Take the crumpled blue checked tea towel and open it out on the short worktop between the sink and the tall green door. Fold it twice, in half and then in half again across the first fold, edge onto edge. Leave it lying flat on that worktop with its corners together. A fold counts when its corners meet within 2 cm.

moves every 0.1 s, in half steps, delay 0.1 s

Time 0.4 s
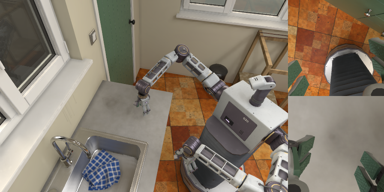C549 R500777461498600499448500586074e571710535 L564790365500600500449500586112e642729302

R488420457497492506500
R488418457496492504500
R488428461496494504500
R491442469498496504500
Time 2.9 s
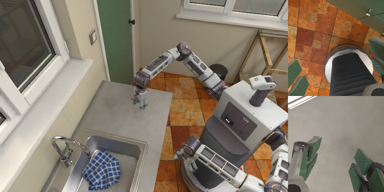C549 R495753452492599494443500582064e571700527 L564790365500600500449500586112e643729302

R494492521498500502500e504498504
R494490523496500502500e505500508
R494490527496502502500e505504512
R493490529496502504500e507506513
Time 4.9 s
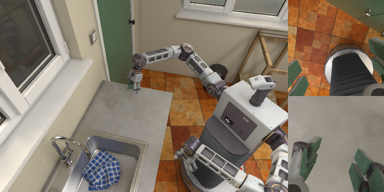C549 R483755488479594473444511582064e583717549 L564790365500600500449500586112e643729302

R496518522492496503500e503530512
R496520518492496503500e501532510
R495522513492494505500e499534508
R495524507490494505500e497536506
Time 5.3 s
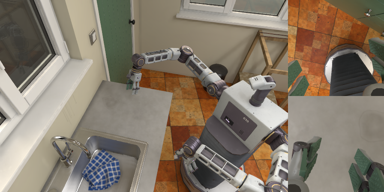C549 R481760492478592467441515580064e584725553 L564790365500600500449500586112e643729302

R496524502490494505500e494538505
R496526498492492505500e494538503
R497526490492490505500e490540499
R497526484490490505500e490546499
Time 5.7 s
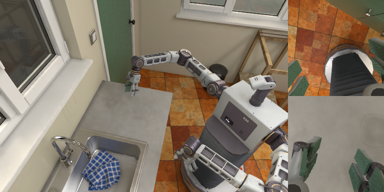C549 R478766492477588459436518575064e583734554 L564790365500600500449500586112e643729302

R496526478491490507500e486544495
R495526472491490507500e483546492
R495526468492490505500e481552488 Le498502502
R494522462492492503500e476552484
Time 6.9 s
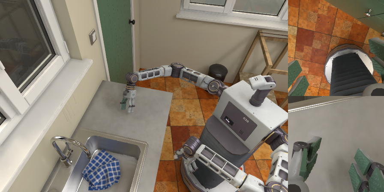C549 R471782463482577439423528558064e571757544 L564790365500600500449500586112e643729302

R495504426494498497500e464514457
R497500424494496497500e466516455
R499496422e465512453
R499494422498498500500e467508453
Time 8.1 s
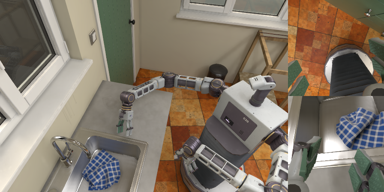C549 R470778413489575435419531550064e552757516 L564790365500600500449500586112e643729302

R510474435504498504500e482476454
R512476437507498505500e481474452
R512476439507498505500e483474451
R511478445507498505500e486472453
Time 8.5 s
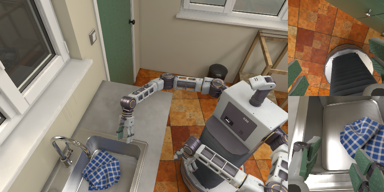C549 R472773399488577438417526549064e548752507 L564790365500600500449500586112e643729302

R511480449507500505500e488476455
R512482453509502505500e490474457
R512488457511504505500e490472455 Le496506502
R508490461511504505500e492472455
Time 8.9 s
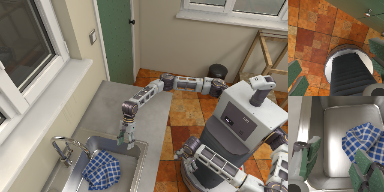C549 R474770388485581443416521551064e546746499 L564790365500600500449500586112e642729302

R509492465513504505500e494474454
R507494471513506505500e496470460
R504498478513508505500e499472464
R502498482513510505500e498476462
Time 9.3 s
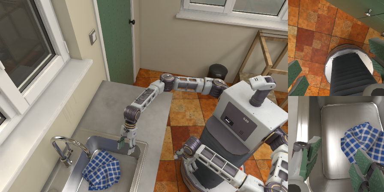C549 R475770381480585451418513555064e545739491 L564790365500600500449500586112e642729302

R503502486513510505500e499482464
R501500490513510505500e501484470
R499500492511508505500e499482466
R499502494511508505500e501484470
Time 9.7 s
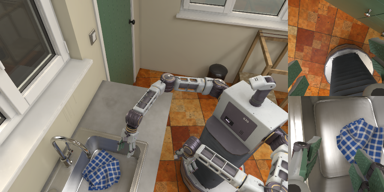C549 R474770378474588460422505562064e545734486 L564790365500600500449500586112e642729302

R498500496511508505500
R498500498509510505500
R498498498507508505500e502486478
R498498500506506503500
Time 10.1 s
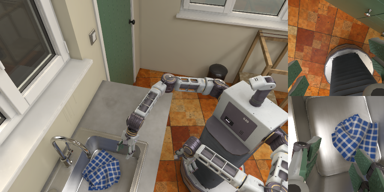C549 R473771377469589468426498567064e545731481 L564790365500600500449500586112e642729302

R498496502506506503500
R500498500506506503500
R500496500504506504500
R500496502504504504500e502492484
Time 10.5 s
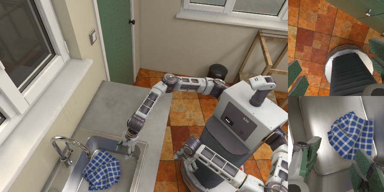C549 R472771377465590474429493570064e545729479 L564790365500600500449500586112e642729302

R500496502
R502496500502502502500
R502496500
hold
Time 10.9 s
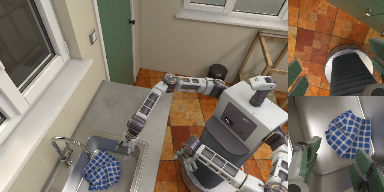C549 R472771377463590476431491571064e546727478 L564790365500600500449500586112e643730302

hold
R502500500
R495522494500496502500
R485548485501492506500
R476572478501488510500
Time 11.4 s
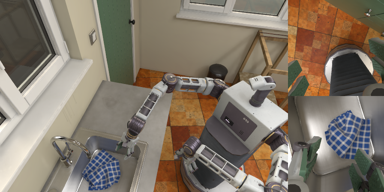C549 R471773377463590476430490571064e545728477 L564790365500600500449500586112e643730302

R472582475503484512500e499536464 L502498500
R470588475503484512500
R472588475501484512500
R472590475501484512500
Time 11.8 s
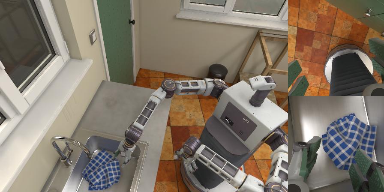C549 R464791372460588474424484563064e545736471 L564790365500600500449500586112e642729302

R470588475503486514500
R474578478501490512500
R480570482501492508500
R485556485
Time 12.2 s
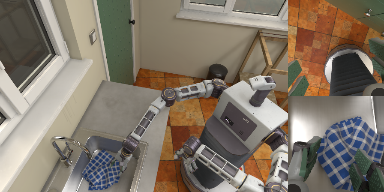C549 R458810366456585471419477554064e546747462 L564790365500600500449500586112e643729302

R487550487500498502500
R487546489
R489544489
R493534491
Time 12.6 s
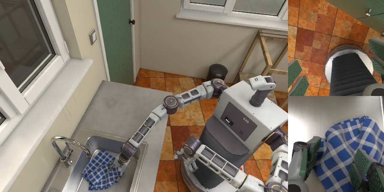C549 R453823363455584470418475552064e550756451 L564790365500600500449500586112e643729302

R497524494
R502510500
R508500503
R509496507500500502500
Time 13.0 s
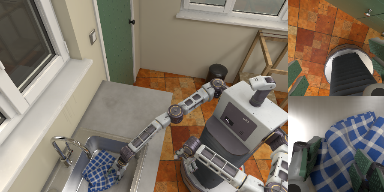C549 R451829361455584470418475552064e557761437 L564790365500600500449500586112e642729302

hold
hold
R509496505
hold
R509496505500500500490
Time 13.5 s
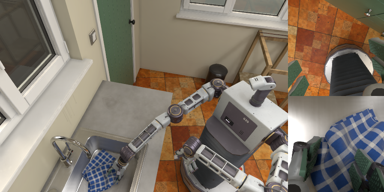C549 R451829361455584470418475552064e556761439 L564790365500600500449500586112e643729302

R509496505500500500490
R509496505500500502490
R509496505500500502490
R509496507500500500490
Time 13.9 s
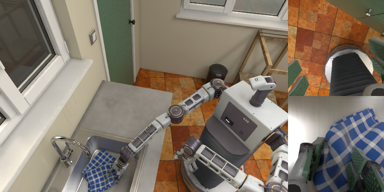C549 R451829361455584470418475552050e557761439 L564790365500600500449500586112e643729302

R509496505498500500490
R509494505500500500490
R509494505500500500490
R510494501500500500490
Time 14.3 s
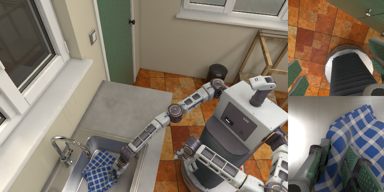C549 R451830361455584470419475552030e556761439 L564790365500600500449500586112e643729302

R507494507500500502490
R511494505500500502490
R509494507500500500493
R508494503498500500494
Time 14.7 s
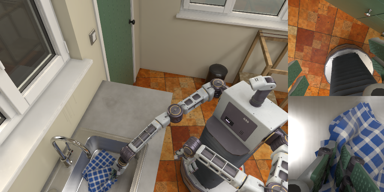C549 R451829361454584470419474552011e556761440 L564790365500600500449500586112e643729302

R510496503
hold
hold
hold
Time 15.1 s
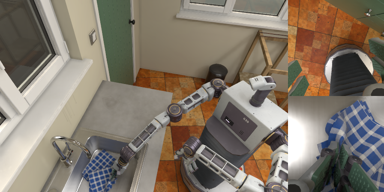C549 R451829361454584470419475552005e555761441 L564790365500600500449500586112e643729302

R509496505500500500490
hold
hold
hold
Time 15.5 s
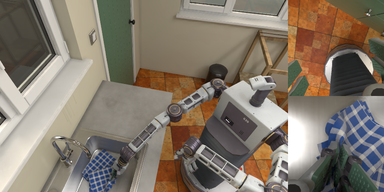C549 R451829361454584470419474552005e555761441 L564790365500600500449500586112e643729302

R513482507 L502494502502498502500
R517466510500502498500 L500492502504494504500
R515458515e479470536 L500490502506492503500
R517452512 L500490504508492503500
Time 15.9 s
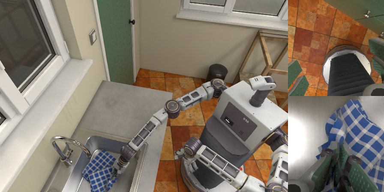C549 R453826362454584470419475553005e552758447 L564789365498600502447497585112e643730302

R522434516500502498500 L498488504511488505500
R526418520500504496500 L498484504514484505500
R530404523498504496500 L498480504517482506500
R534398525498504496500 L499480506517480508500
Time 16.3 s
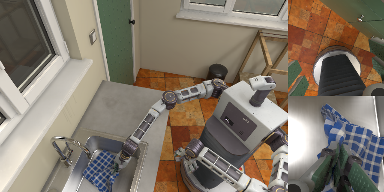C549 R457812365455584471420476555005e547749459 L563787366494599511439488578112e646731299

R537396529498506498500e493446553 L499480506519480508500
R537398529496506498500e497446551 L496478504519480506500
R537400531496506498500 L496478504519480506500
R537398531496506498500 L497480506519480508500
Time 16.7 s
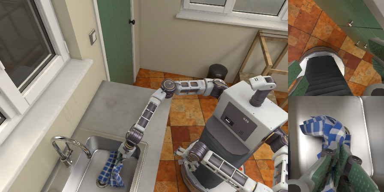C549 R464790372454584470422478558005e545736473 L562783367486596523429474566112e651733296

R539398531494506499500 L497480506519480508500
R539398531494506501500e508462543 L496478504519480506500
R537398531494506501500e509460537 L497480506519480506500
R535396531494508501500e511464533 L497480506519480506500
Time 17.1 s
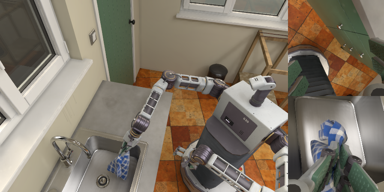C549 R472770378452582468425480563005e546728486 L561779368477592533422463550112e656735293

R535394531494508503500e511468531 L497478506521482506500
R535396531492506503500e511474531 L497480506520482504500
R533396531490504505500e513474535 L495478507520482504500
R529396531491504507500e515474533 L495478509522482502500
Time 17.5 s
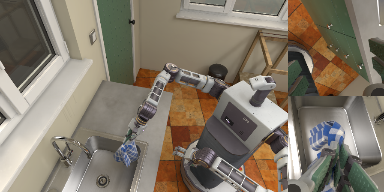C549 R480748385449579466428483567005e548720495 L559775369468585542417453532112e660737290

R527396532491506507500e515476529 L495478511524484502500
R529394531489506509500e515478529 L495480511524484502500
R529394531487504509500e515480529 L495480509524484502500
R527396532487504511500e517480527 L495480511524486500500
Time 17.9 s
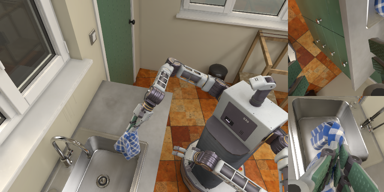C549 R485727392443573462432484571005e552715504 L558771371461576552415448512112e664740289

R527396532489504511500e516480523 L495480513524488498500
R527398532489504511500e514482519 L493482511526488498500
R527396532487504509500e514482517 L493480511526488500500
R527398534487506509500e515482515 L493482511526488498500
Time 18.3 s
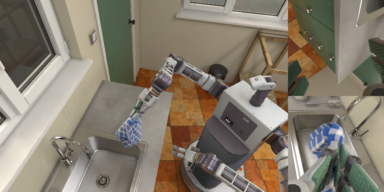C549 R491705399437565457435485574005e556711510 L556767374457566561414449494112e666743288

R529396531487504511500e515480513 L493482513526490498500
R529396531487504511500e515478509 L493482515528492495500
R527396532489504511500e515478507 L493482513528492495500
R527398532489506511500e512478503 L493484513528494495500
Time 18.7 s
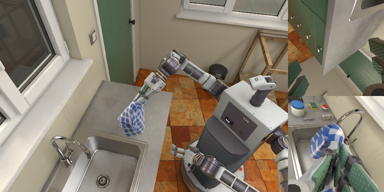C549 R497683407431555453438488577005e560706514 L554764377454554570414454478112e667747287

R527396532487506511500e512478501 L493480513528494495500
R529396531487504511500e514476501 L493482515528494495500
R529396531487504511500e516476499 L493484515528494495500
R529396531487504511500e516474495 L493482515526492496500
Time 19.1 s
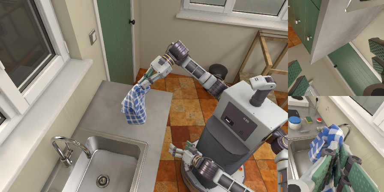C549 R502661414426545451441490580005e563702516 L552760379452541578413464466112e667752288

R527398532487504511500e513474493 L493482513526492496500
R527396534487506511500e515472491 L493480513528494495500
R529396533487506511500e517470488 L493482513528494495500
R531396531487504511500e517470486 L493484513528494495500
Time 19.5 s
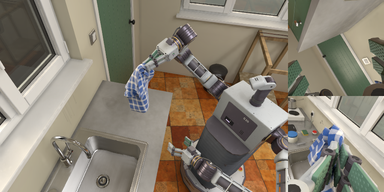C549 R507640421421535450445494583005e567696515 L550757382449527582414475455112e666757288

R529396531487504511500e519468486 L495482513528492495500
R529398531487506513500e521466484 L495484513528492495500
R529398531487506513500e522466482 L493482513528494495500
R529398531487504511500 L493482513528494495500
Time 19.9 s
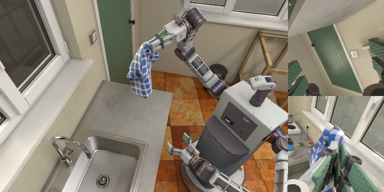C549 R513618428417524450448497585005e572688512 L548754385445512583416489447112e666763290

R525412528489504509500 L495484511524494498500
R520432520491504509500 L497486508518496498500
R515458511 L498492504510498499500
L500496500504498500500
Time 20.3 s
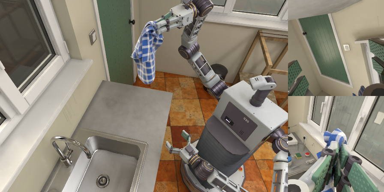C549 R518601433415515450449500586005e576682508 L546752387443500582418499443112e665769292

R502496502
hold
hold
hold
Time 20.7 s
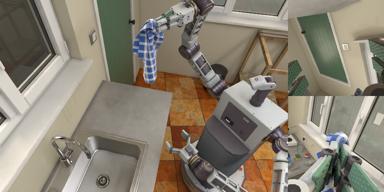C549 R517601434415515450450500586005e577681508 L546752387442500582418500442112e665770292

L506494501
L508492501
hold
hold
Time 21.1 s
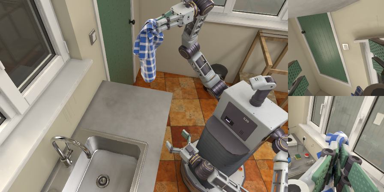C549 R518601434415515450450500586005e577681508 L546751387442500582418500442112e665770292

hold
hold
hold
hold
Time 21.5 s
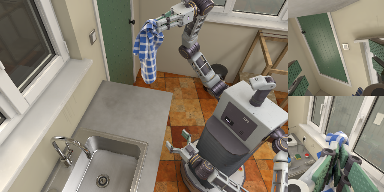C549 R517601434415515450450500586005e577681508 L546751387442500582418500442112e665770292

hold
hold
hold
hold
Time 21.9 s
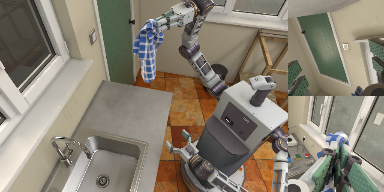C549 R518601434415515450450500586005e577681508 L546751387442500582418500442112e665770292

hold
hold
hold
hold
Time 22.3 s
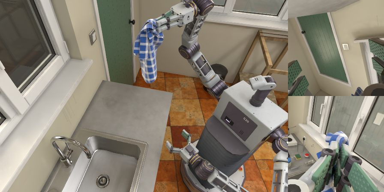C549 R518601434415515450450500586005e577681508 L546751387442500582418500442112e665770292

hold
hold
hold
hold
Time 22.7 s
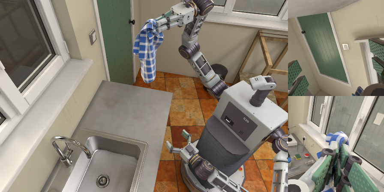C549 R518601434415515450450500586005e577681508 L546751387442500582418500442112e665770292

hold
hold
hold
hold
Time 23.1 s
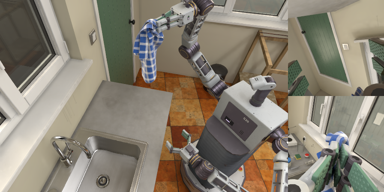C549 R518601434415515450450500586005e577681508 L546751387442500582418500442112e665770292

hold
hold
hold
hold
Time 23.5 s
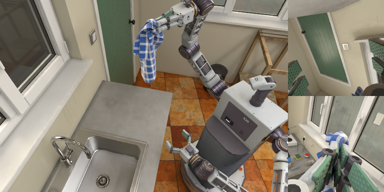C549 R518601434415515450450500586005e577681508 L546751387442500582418500442112e665770292

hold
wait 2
R502518498504494500500 L502492500
R500540496510484495500 L504486498
R495560494515476493500e480530522 L502482496
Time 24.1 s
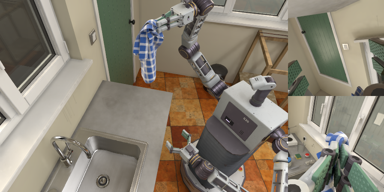C549 R518602433415515449448499585005e576682509 L547751387442500582418500442112e665769292

R495570494519472490500e478532522 L502480496
R497574492521470490500e476536518 L504478496
R497572492521468490500e477534514 L504478496500498500500
R497574492521468490500 L504478496
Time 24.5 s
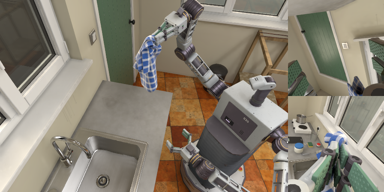C549 R516617432428528437432492573005e571689514 L546747386442500582418500442112e665767291

R497574492519470490500 L506478495
R497574492519470490500 L505478493
R495572492521470490500 L503478494
R497572492521470490500 L503478494500498500500
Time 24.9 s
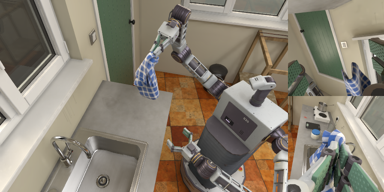C549 R514634430446543427417488555005e567697517 L547743385441500581419500441112e666764290

R497574492521470490500e484520496 L503478494
R497574492521468490500e485518493 L503478494
R497572494521468490500e485518489 L506480495
R495574494521470492500 L506478495
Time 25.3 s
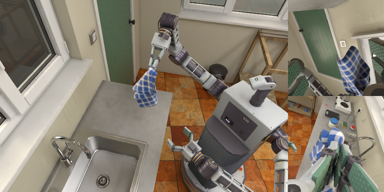C549 R512651429466558425406487532005e563702517 L547739384441500581419500441112e666762289

R495572494519470492500 L504478496
R497572494519470490500 L503478494500498500500
R497574494521470490500 L503478494
R497572492521470492500e483510473 L504478496
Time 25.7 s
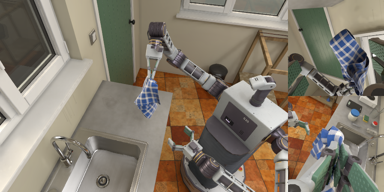C549 R510668428487570430401491509005e560707514 L547735383440500580420500440112e666759289

R497570492521470492500e485508471 L504480496e498486498
R498558496517476492500e485506473 L504482496e500486498
R500542498513482493500 L504484496e498496500
R502520498508490497500
